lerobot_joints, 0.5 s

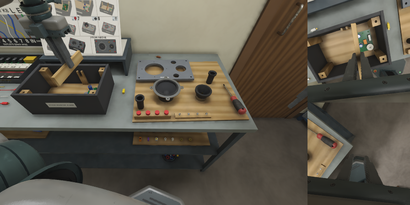R joints 124 54 -116 113 -71 85 93, 531 -318 980, 0 0 -100, -64 -77 0, 32. L joints 139 80 -121 113 105 -102 44, 447 507 1004, 0 -2 -100, 21 -98 2, 11. Torso joints 601. Base. Camera 126 27 1322, 60 22 -77, 34 -94 0
{"right_j1.pos": 124.3, "right_j2.pos": 54.5, "right_j3.pos": -116.2, "right_j4.pos": 113.3, "right_j5.pos": -71.2, "right_j6.pos": 85.0, "right_j7.pos": 93.3, "right_grip.pos": 25, "left_j1.pos": 138.7, "left_j2.pos": 80.1, "left_j3.pos": -120.8, "left_j4.pos": 112.7, "left_j5.pos": 104.5, "left_j6.pos": -102.2, "left_j7.pos": 44.1, "left_grip.pos": 8, "t1.pos": 601.1, "forward.pos": 0.0, "left.pos": 0.0, "turn_left.pos": 0.0}

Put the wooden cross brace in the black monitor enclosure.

{"right_j1.pos": 124.3, "right_j2.pos": 54.4, "right_j3.pos": -116.2, "right_j4.pos": 113.4, "right_j5.pos": -71.2, "right_j6.pos": 85.0, "right_j7.pos": 93.4, "right_grip.pos": 25, "left_j1.pos": 137.1, "left_j2.pos": 83.8, "left_j3.pos": -120.5, "left_j4.pos": 111.4, "left_j5.pos": 100.3, "left_j6.pos": -103.3, "left_j7.pos": 47.1, "left_grip.pos": 0, "t1.pos": 601.1, "forward.pos": -0.1, "left.pos": -0.1, "turn_left.pos": 0.0}
